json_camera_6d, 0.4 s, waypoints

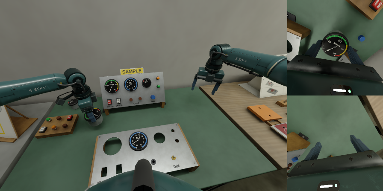R 334 -32 597, 0 77 63, 92 25 -30, 94. L -261 90 540, 1 76 65, -43 -58 69, 83. Base. Head 0 40. Camera 525, 0 -77 -64
{"right": {"position": [0.334, -0.032, 0.597], "rotation": [0.388, -0.584, 0.713, 0.922, 0.246, -0.299], "gripper": 0.094}, "left": {"position": [-0.261, 0.090, 0.540], "rotation": [-0.903, 0.281, -0.324, -0.429, -0.583, 0.691], "gripper": 0.083}, "base": [0.000, 0.000, 0.000], "head": [-0.002, 0.698]}

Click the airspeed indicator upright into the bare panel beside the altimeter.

{"right": {"position": [0.334, -0.031, 0.597], "rotation": [0.387, -0.584, 0.713, 0.922, 0.246, -0.299], "gripper": 0.094}, "left": {"position": [-0.197, 0.096, 0.449], "rotation": [-0.963, -0.167, 0.211, 0.269, -0.618, 0.739], "gripper": 0.074}, "base": [0.000, 0.000, 0.000], "head": [-0.003, 0.697]}
